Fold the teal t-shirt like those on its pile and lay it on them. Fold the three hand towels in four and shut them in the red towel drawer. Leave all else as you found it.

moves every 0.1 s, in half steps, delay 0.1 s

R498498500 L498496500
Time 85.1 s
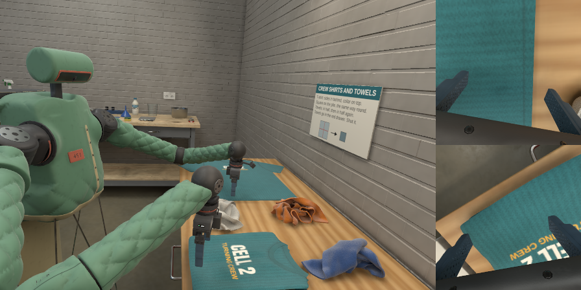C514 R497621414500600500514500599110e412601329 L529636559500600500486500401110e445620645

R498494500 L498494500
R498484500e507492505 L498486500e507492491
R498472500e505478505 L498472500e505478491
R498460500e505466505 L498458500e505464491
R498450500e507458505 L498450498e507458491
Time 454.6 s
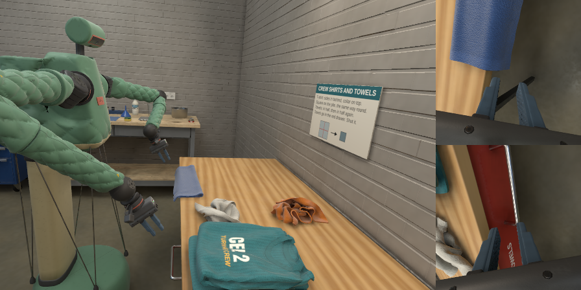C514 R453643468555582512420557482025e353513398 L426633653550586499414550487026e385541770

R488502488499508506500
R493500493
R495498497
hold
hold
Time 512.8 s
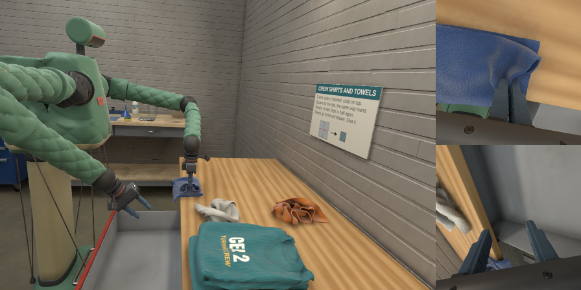C514 R434636491563573527426567489050e354507398 L473634560500600502515502401004e452542678

L498500490537500506500e515482392
L498500490537500504500
L500500488537500504500
L500502490537500504500
L500498490535500504500
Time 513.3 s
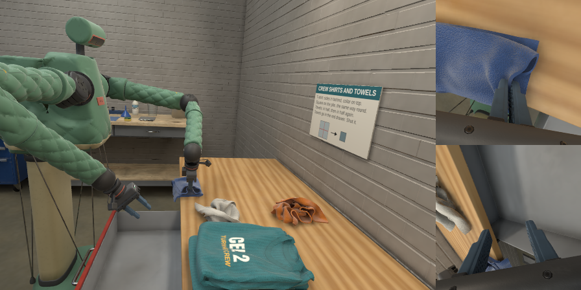C514 R434636491563573527427567489050e354507398 L473636557495594534514535407004e455537655

L499498494523500502500
hold
hold
hold
hold
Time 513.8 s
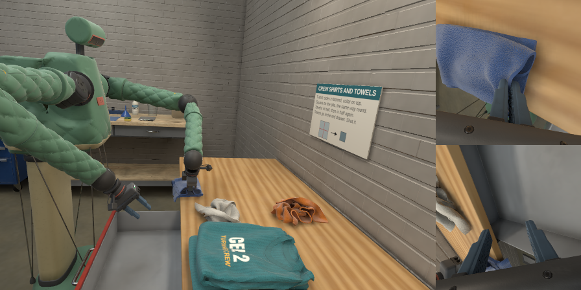C514 R434636491563573527427567489050e354507398 L473636556493587549513550414004e455537643

L498496500502500502515
L498494498504500501516
L497494496506500501500
L497492494
L498492490
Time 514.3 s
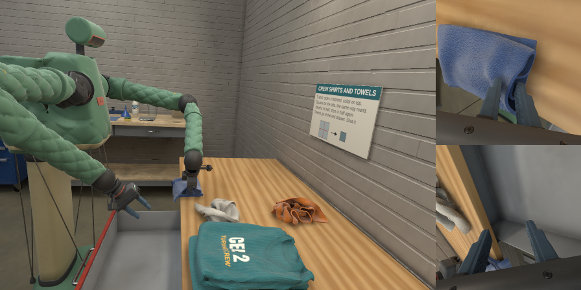C514 R434636490563573527426567489050e354507398 L474635555492585551513552416020e455537641

L501492484
L502492475
L503490469e494502452
L501488469
L502484475
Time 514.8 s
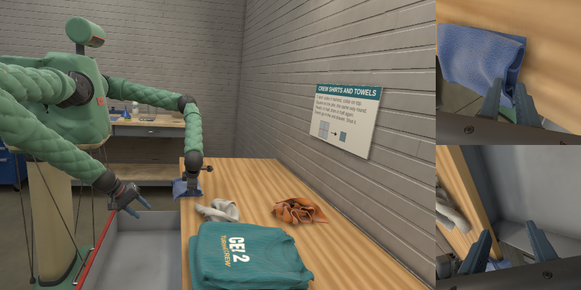C514 R434636491563573527426567489050e354507398 L474634550492585552513553416020e454537636

L501478484496500499500
L502470489491500497500
L503460493489500498500
L501452494489500498500
L503440495488500498500
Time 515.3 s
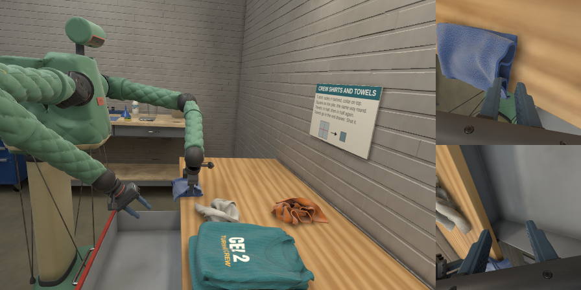C514 R434636491563573527427567489050e354507398 L475628545493587548513549414020e455534635

L504440497489500498500e504474512
L502458500494500499500e502482500
hold
hold
hold
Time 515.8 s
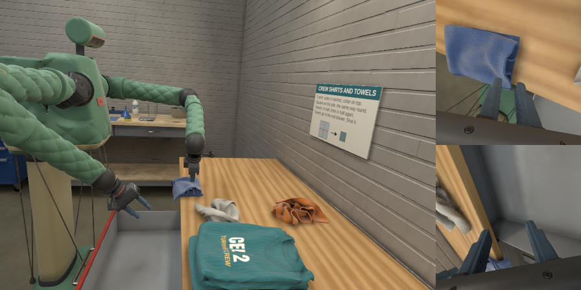C514 R434636491563573527427567489050e354507398 L476618544494591542514542410020e456528640

L498496502
Re506504499 L498492502e498504488
Re510504500 L498488502e498500488
R498500500e512504500 L496482503e498494486
Re512506500 L496476501e498486486
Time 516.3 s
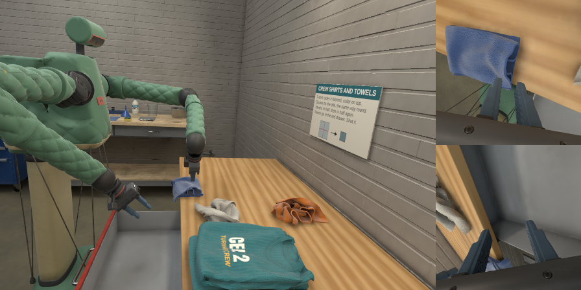C514 R434636491563573527427567489050e355507398 L477616544494591542514542411020e456527640

Re512502498 L498468500e498480486
Re514500500 L498466502e498476486
Re516500499 L498460502e498470488
Re518500501 L496458503e498466486
Re518498501 L496454503e498464486
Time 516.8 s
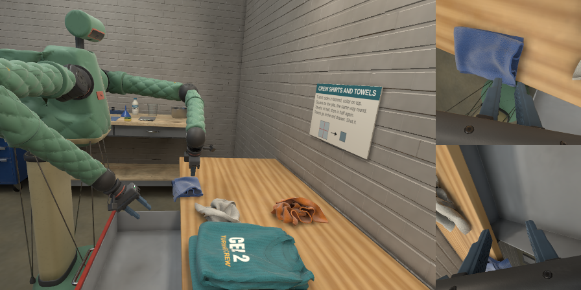C514 R434636491562573527426567489050e357506398 L476609544494591542514543411020e456520640

R496498503e519498503 L496454503e498466486
Re517498503 L498454500e498466486
Re515498504 L498454500e498466486
Re515496504 L498456502e498466486
Re515496504 L498458502e498468486
